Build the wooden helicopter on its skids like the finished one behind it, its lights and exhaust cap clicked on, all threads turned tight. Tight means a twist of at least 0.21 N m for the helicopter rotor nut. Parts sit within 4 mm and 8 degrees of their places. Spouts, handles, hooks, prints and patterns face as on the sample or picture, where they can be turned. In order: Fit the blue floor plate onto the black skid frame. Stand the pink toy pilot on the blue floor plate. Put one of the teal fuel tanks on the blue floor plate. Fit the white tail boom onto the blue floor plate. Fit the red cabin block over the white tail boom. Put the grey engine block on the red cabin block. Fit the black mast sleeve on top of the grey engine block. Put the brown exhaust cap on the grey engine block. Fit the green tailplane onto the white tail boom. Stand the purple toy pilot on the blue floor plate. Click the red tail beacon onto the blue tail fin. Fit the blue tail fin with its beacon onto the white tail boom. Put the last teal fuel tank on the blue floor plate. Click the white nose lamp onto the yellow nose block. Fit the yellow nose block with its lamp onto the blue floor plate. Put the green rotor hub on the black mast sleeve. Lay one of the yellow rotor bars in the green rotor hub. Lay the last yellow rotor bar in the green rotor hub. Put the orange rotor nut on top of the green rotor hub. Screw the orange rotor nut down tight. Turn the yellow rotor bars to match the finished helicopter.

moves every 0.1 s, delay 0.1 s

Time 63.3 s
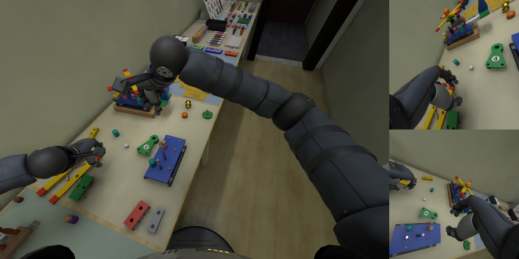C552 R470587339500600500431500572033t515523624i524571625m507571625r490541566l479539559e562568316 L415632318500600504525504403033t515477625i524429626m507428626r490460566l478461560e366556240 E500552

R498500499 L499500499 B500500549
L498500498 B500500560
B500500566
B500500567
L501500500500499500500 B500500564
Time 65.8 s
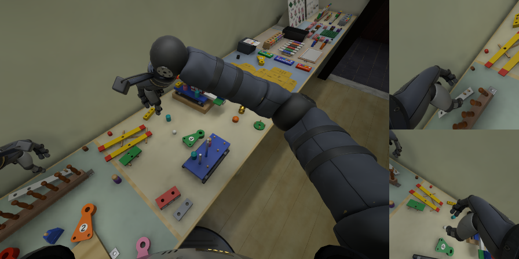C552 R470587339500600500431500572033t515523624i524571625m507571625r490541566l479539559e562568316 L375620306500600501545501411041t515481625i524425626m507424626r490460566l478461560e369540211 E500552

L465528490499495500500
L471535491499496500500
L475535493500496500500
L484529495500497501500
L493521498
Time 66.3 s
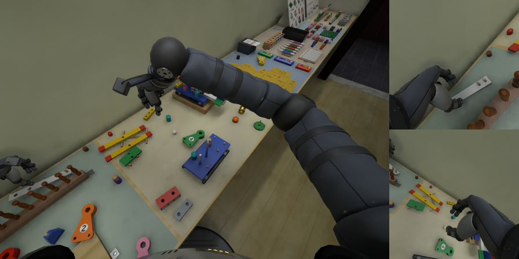C552 R470588339500600500431500572033t515523624i524571625m507571625r490541566l479539559e562569316 L357637300501600500553500415041t515481625i524425626m507424626r490460566l478461560e369542212 E500552

L498511499
hold
L500500500
hold
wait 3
L501505501
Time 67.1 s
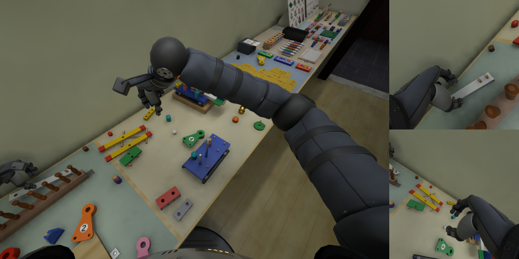C552 R470588339500600500431500572033t515523624i524571625m507571625r490541566l479539559e562569316 L356641300500600500554500416041t515481625i524425626m507424626r490460566l478461560e368544215 E500552

L501511501
L501514501500499499500
L500515500
L500514500
L500512500
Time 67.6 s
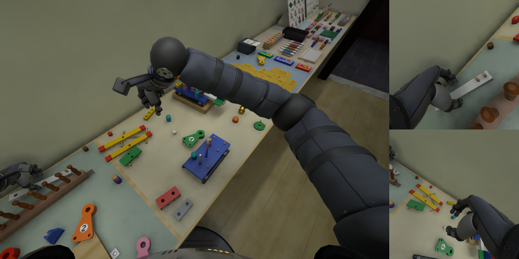C552 R470588339500600500431500572033t515523624i524571625m507571625r490541566l479539559e562569316 L357647300501600500554500416041t515481625i524425626m507424626r490460566l478461560e367547219 E500552

L500511500
L501510500
L500506500
hold
hold
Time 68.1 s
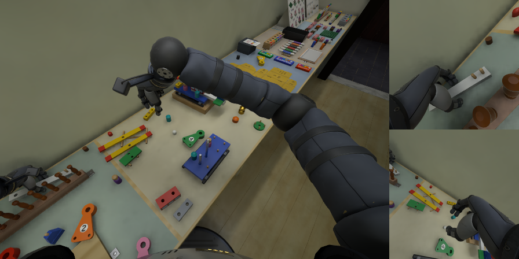C552 R470588339500600500431500572033t515523624i524571625m507571625r490541566l479539559e562569316 L356652301501600500555500416041t515481625i524425626m507424626r490460566l478461560e367548221 E500552

Lt500494500i500505500m500505500
Lt500493500i500512500m500512500
Lt500493500i500509500
Lt500494500i500507500
Lt500495500
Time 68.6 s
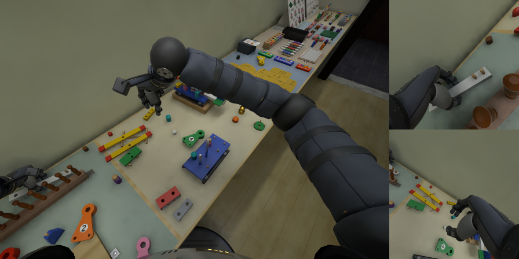C552 R470588339500600500431500572033t515523624i524571625m507571625r490541566l479539559e562569316 L356652301501600500555500416025t515475625i524435626m507435626r490460566l478461560e367548221 E500552

Lt501486496i499508498m499508497r500500499l500500499
Lt502473490i497515495m499514494r500500497l501500497
Lt503472489i497515494m499515493
Lt502478492i498512495m500512494r500500497l501499497
Lt502481493i499511496m500511495r500500497l501499497
Lt501481494i499510497m500510496
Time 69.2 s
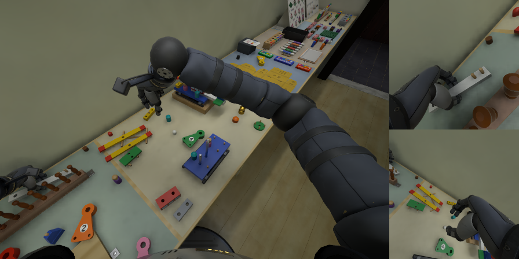C552 R470588339500600500431500572033t515523624i524571625m507571625r490541566l479539559e562569316 L356652300501600500555500416021t515473624i523437625m507437625r490460563l479460556e367548221 E500552

L500498500t502478493i499511497m499510496r500500497l500500498
L500491500t502476492m499511495l500500498
L500482499i498512496r500499497l500500498
L500469499i498511496l500499498
L502459500500501500500t502478493m499510496r500499498e506486477
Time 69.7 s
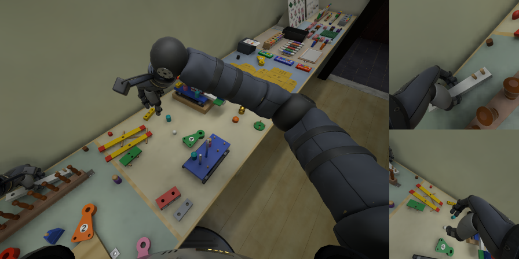C552 R470588339500600500431500572033t515523624i524571625m507571625r490541566l479539559e562569316 L356648300501600500555500416021t515473624i524437625m507437625r490460559l479460553e367547219 E500552

L508453501500506500500
L516452502500511500500r499499499l500499499
L521457503500515500500
L526466504500519500500
L531479505500523500500t502477493r500499499e503488497
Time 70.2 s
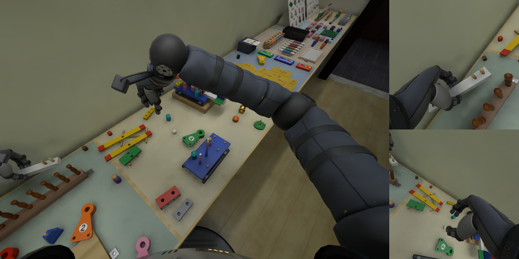C552 R470586339500600500431500572033t515523624i524571625m507571625r490541566l479539559e562568316 L363622302500600500539500408021t515473624i524437625m506437625r490458557l478458551e372533208 E500552

L536492506500527500500e500494503
L539499507500529500500e498496509
L540501506500529500500e497501511
L541500506500530499500e495507510
L541500506500530500500
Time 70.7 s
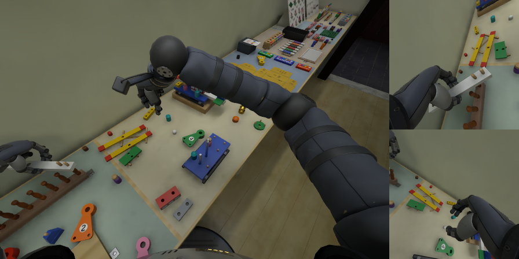C552 R470587339500600500431500572033t515523624i524571625m507571625r490541566l479539559e562568316 L384619305500600500488500401021t515473624i524437625m506437625r490457556l478458551e370534212 E500552

L540500506500530500500
L541501506500530500500
L541504506500530500500
L541507506500530500500
L540510506500530500500
